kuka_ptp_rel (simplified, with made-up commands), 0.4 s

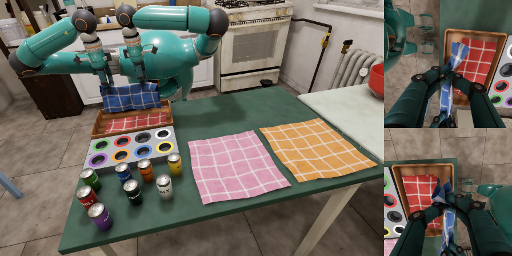R joints 130 88 -47 129 131 -110 -98, 347 -220 145, -5 0 -100, -100 0 5, 0, tips 0 -7 147, 12 2 146, -12 5 148. L joints 155 34 -72 99 -57 95 103, 346 -86 147, -5 0 -100, 100 1 -5, 0, tips 0 5 146, 12 -5 148, -12 -4 146. Torso joints 223. Base. Camera 1132 -19 480, -78 12 -61, 20 98 -6

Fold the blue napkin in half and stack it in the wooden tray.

R: PTP_REL {A1 0.25, A2 0.09, A3 0.23, A4 0.65, A5 1.01, A6 -0.23, A7 0.79}
L: PTP_REL {A1 -0.04, A2 0.11, A3 0.32, A4 0.65, A5 0.57, A6 -0.39, A7 0.67}
L: GRIP(0.1)
